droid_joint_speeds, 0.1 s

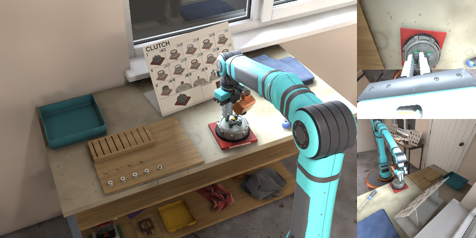R joints 26 3 107 0 70 161, 613 -266 102, 0 0 -100, -12 -99 0, 16. Camera -161 671 1103, 57 -50 -65, -68 -74 -2

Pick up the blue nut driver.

[0.17, -0.07, -0.02, -0.05, 0.11, -1.04, 0.86]
